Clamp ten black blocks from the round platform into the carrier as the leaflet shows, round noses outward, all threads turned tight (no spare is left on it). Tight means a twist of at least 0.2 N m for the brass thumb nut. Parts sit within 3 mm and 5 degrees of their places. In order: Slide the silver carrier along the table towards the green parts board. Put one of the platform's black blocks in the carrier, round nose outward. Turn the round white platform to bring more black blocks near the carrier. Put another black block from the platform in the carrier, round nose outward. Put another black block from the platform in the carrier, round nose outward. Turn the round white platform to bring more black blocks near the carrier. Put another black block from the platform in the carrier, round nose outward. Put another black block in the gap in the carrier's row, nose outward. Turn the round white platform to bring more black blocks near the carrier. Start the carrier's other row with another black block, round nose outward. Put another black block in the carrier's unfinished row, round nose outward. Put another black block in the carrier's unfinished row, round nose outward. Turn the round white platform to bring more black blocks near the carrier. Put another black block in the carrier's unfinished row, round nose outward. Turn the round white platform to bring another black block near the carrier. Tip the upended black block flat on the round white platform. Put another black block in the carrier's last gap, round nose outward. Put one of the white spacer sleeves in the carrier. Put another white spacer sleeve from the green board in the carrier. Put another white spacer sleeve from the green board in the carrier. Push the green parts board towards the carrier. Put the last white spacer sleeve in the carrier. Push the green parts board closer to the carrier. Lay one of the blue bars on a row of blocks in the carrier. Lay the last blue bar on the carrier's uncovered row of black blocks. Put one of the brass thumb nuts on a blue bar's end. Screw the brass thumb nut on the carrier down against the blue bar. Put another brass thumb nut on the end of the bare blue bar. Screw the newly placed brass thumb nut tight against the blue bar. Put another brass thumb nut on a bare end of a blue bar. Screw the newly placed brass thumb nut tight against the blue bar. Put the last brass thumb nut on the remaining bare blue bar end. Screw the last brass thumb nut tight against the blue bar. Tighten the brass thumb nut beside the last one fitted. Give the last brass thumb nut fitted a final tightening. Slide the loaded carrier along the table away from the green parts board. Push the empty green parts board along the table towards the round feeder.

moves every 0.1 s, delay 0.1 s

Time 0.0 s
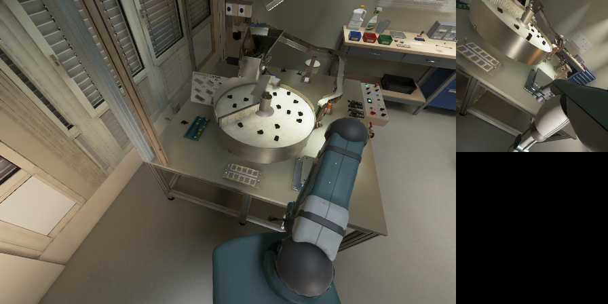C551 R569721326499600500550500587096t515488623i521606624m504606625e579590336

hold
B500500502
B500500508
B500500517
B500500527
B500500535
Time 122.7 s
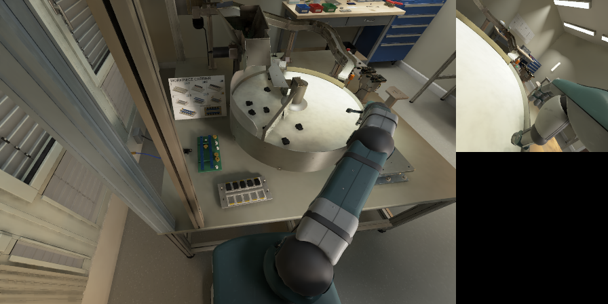C551 R671656430522594526560466572070t517504624i524590626m507589625e591591328

hold
hold
R488500499499499500500
R475500498499497501500
R462498497499496501500
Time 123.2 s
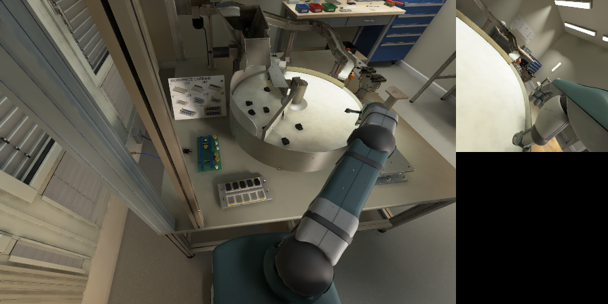C551 R668656429521594526559466573070t515504624i524590626m507589625e590589328

R453498497498495502500
R449498497497494502500
R447499497497494502500
R446499497497494502500
R446499497497494502500
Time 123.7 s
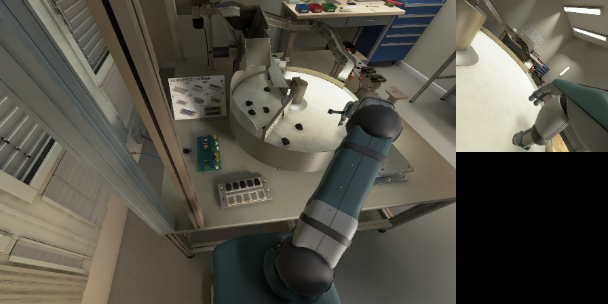C551 R643655428517595525553470579070t515504624i524590626m507589625e580572326

R446498498497493502500
R446498498497493502500
R446498498497493502500
R446499498497493502500
R447499498497492502500
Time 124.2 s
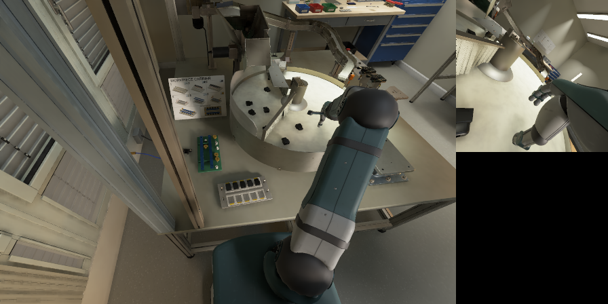C551 R615654426511597522543475587070t515504624i524590626m507589625e569560324

R449499498497492501500
R459499498498494501500
R471499499498496501500
R484500500499498501500
hold
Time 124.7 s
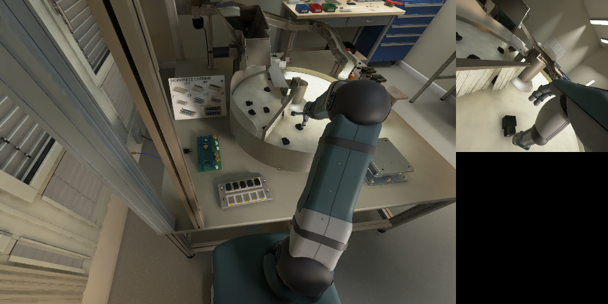C551 R595654425508598520534479592070t515504624i524590626m507589625e560554322

hold
hold
R495504510500499500500
R491509519500497500500
R489513525500497500500
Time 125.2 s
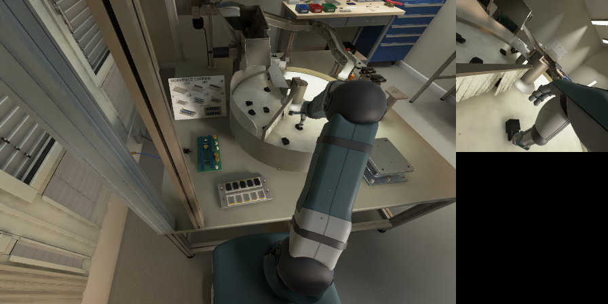C551 R593655428507598520533479592070t515504624i524590626m507589625e559555323

R489515524500497500500
R493517515
R498518507
R504513505
R509506507500501500500
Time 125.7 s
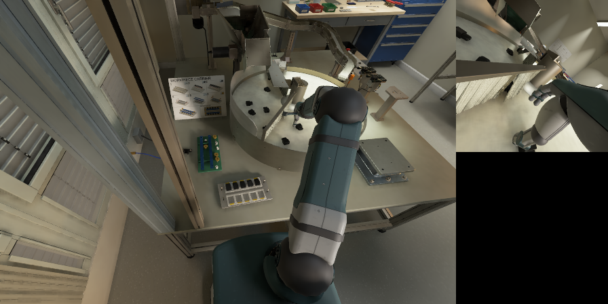C551 R590663436506598520530479593070t515504624i524590626m507589625e560564330

R511501508
R511499508500501500500
R505495506
R499491502
R498487498500499499500
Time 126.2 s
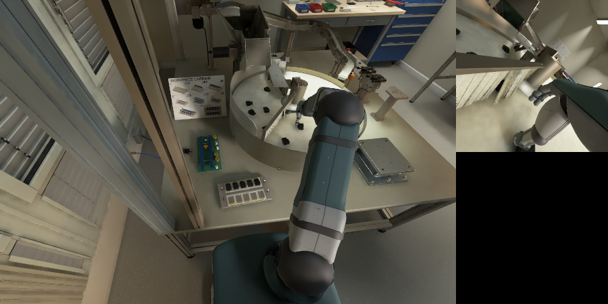C551 R593663440507598519531480593070t515504624i524590626m507589625e561568333

R500487494498497497500
R502492488495495495500
R502497481493492493500
R502499477492490491500
R502499476491490491500
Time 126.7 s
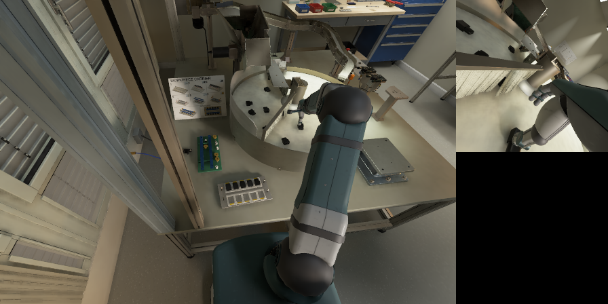C551 R594659433514598513521484597070t515504624i524590626m507589625e561563329

R502500480492491493500
R502500486495494495500
R501500493497497497500
hold
hold
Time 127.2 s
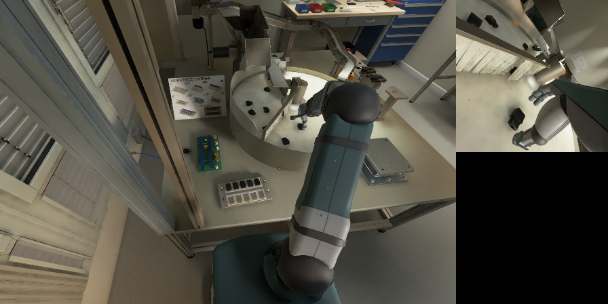C551 R595658425523597506508492599070t515504624i524590626m507589625e560558325

R500500500500500500500
R500502500t500506500i500495500m500495500
R501508500500502501500i500490500
R502515500500503503500m500495500
R502517500t500505500i500496500m500495500
R501516500t500505500i500498500m500495500
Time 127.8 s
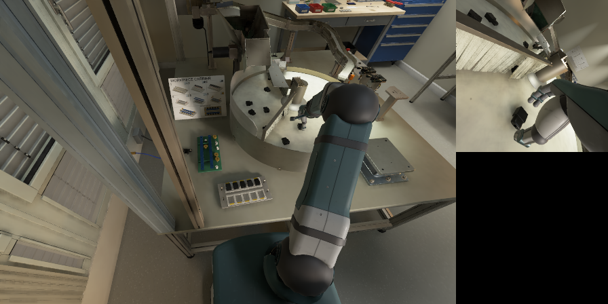C551 R595662425521598505511493599059t516509624i524581626m507585625e561560327

R500509500t500503500i500498500m500499500
Rt499502500i500499500m500498500
Rt500503500i500498500m500498500
Rt499500500i499500500m500499500
Rt500505500i500494500m500494500
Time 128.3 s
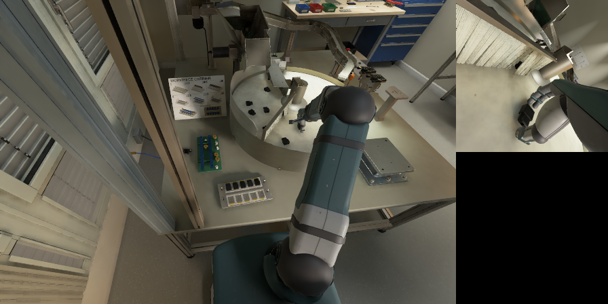C551 R595666425520598505511493599050t515515624i524579626m507580625e561562328

Rt500511500i500488500m500488500
Ri500488500m500488500
Rt500509500i500494500m500494500
R500501500t500501499m500499499
Rt501505499i499497499m500498499
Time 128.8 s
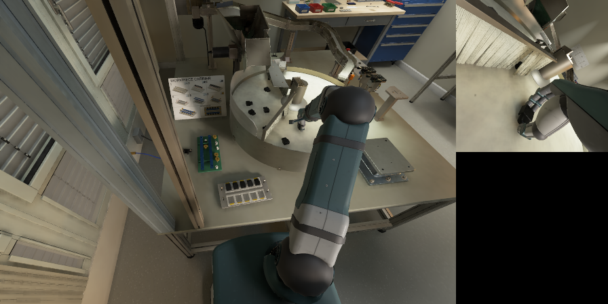C551 R595666425520598505511493599035t515521625i524570626m507571626e561562328

Rt501509498i499495498m499496498
Rt501511498i499494498
R500499499t501512498i500493499m500495499
R500492500
R500485500
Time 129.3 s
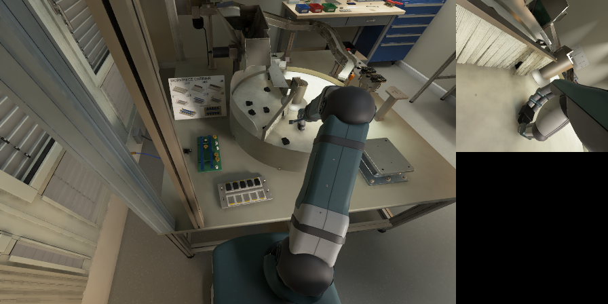C551 R595666425520598505511493599034t515521624i524569626m506570625e561562328

R500482500
R500483500
R500490500
hold
hold
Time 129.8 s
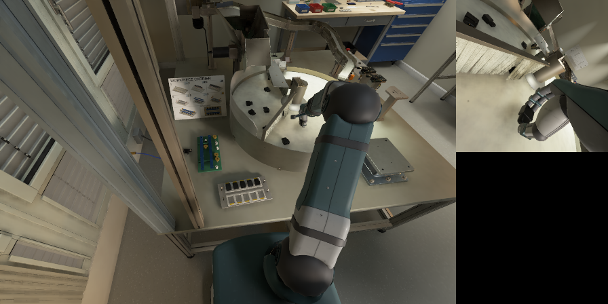C551 R595659425520598505511493599034t515521624i525569626m507570626e560558326

hold
R494496491
R487492482500499500500
R478489472499498500500
R473489464499498501500
R470492461499497501500
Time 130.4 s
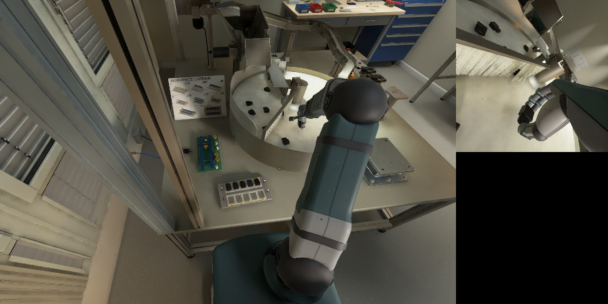C551 R590656419520598505510493599034t515521624i525569626m507570626e558552321

R469496459498497500500
R468498458498496501500
R467500458498496501500
R467501458498496501500
R468502459498495501500
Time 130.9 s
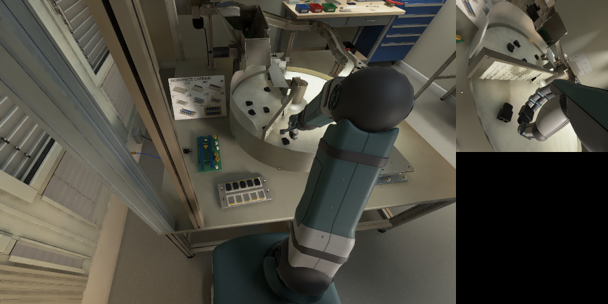C551 R574653397519598505504494600034t515521624i525569626m507570626e550540306

R468505459498495500500
R468510460499495500500
R469518462499495501500
R472526465498495501500
R475534470498495500500t502511498i498494498
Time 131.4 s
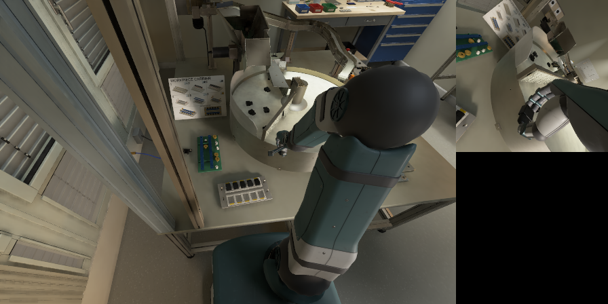C551 R557658376518598505495496600034t515521624i525569626m507570626e544534295

R479539474499495500500
R482544479499496500500
R486547484499497501500
R489550488499498501500
R491551490500498500500
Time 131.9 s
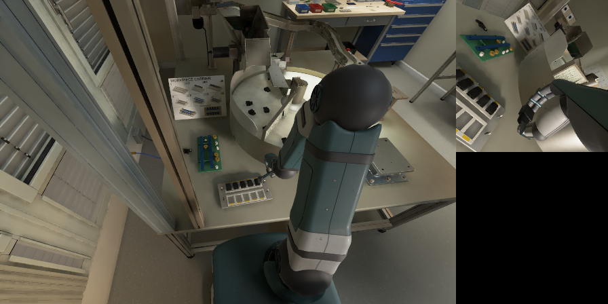C551 R547679363518598505487498599034t516521624i523569625m507570625e543542310

R492551491500498500500
R492550491500498500500
R493547492500498500500
R495542493
R497533496
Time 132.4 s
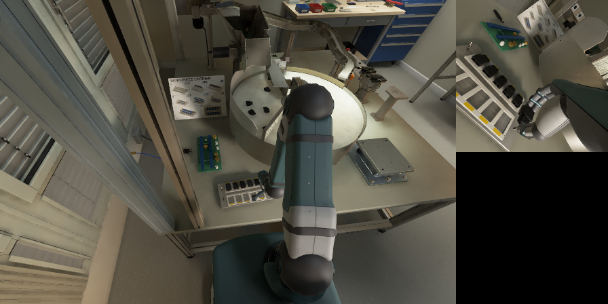C551 R543706358518598505483498599034t516521624i523569625m507570625e543566335

R498524499
R499513500
R499504500
hold
R500499499500500500500
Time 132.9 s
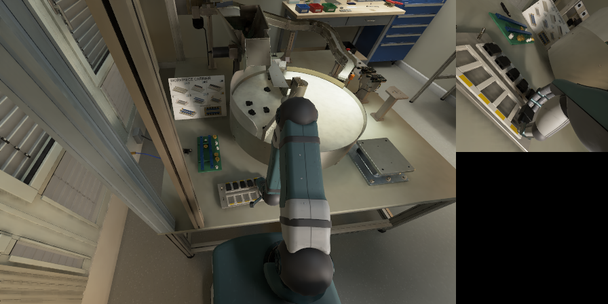C551 R542717357517598505483498598034t516521624i523569625m507570625e543578342

R500500500
R499502499500498499500
R499504499500497498500
R499505499
R500504500500499499500
R501502501t500512498i500494499
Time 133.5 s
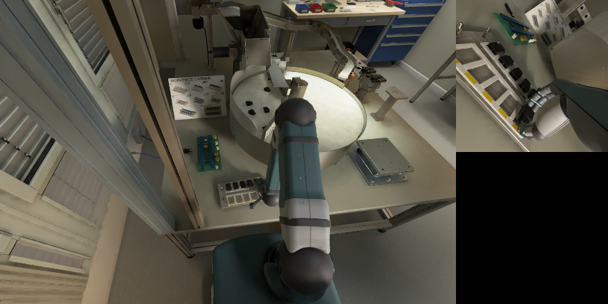C551 R542718357519598505480499598034t516521624i523569625m507570625e542579343

R502501501
R502502501500501500500
hold
hold
R500501501
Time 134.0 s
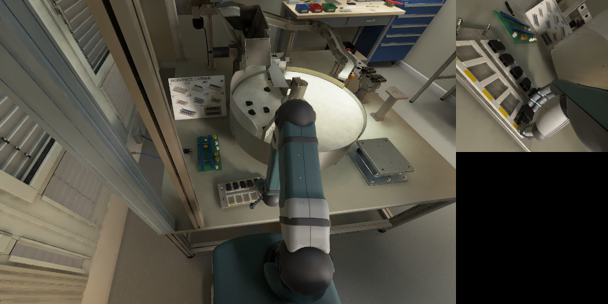C551 R543719357519598505480499598033t515521624i524569626m507570626e543580343

R500502501
R500502500
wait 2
R500501500t500506499i500497499m500498499
Rt501500500i501500500m500499500
R500500500t500498500i500502500m500502500
